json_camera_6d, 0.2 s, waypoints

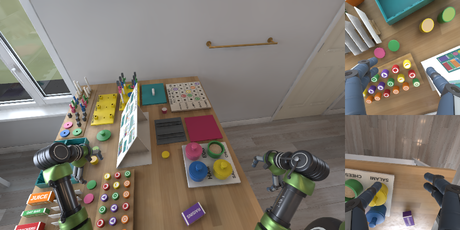R 393 265 698, 0 70 71, 33 67 -66, 90, tips 0 -54 145, 12 53 146, -12 53 146. L -368 245 733, 0 70 71, 39 -66 65, 103, tips 0 60 145, 12 -60 146, -12 -59 146. Base. Camera 1691, 0 -70 -71
{"right": {"position": [0.393, 0.265, 0.698], "rotation": [0.943, -0.233, 0.236, 0.332, 0.671, -0.664], "gripper": 0.090, "thumb": [0.000, -0.054, 0.145], "index": [0.012, 0.053, 0.146], "middle": [-0.012, 0.053, 0.146]}, "left": {"position": [-0.368, 0.245, 0.733], "rotation": [-0.922, -0.278, 0.270, 0.387, -0.657, 0.647], "gripper": 0.103, "thumb": [0.000, 0.060, 0.145], "index": [0.012, -0.060, 0.146], "middle": [-0.012, -0.059, 0.146]}, "base": [0.000, 0.000, 0.000]}

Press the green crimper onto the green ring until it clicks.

{"right": {"position": [0.394, 0.266, 0.697], "rotation": [0.943, -0.233, 0.238, 0.333, 0.672, -0.661], "gripper": 0.089, "thumb": [0.000, -0.054, 0.145], "index": [0.012, 0.053, 0.146], "middle": [-0.012, 0.053, 0.146]}, "left": {"position": [-0.367, 0.246, 0.731], "rotation": [-0.919, -0.284, 0.274, 0.395, -0.657, 0.642], "gripper": 0.102, "thumb": [0.000, 0.060, 0.145], "index": [0.012, -0.060, 0.146], "middle": [-0.012, -0.059, 0.146]}, "base": [0.014, 0.005, 0.000]}
